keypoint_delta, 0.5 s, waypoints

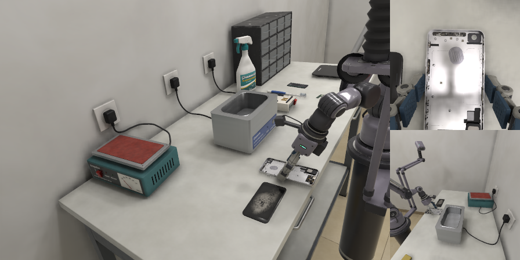R 205 520 662, -35 91 24, 57 0 82, 77. Camera 536, -6 48 88, 99 13 0

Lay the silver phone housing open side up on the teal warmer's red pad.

R490470500505500508494500492
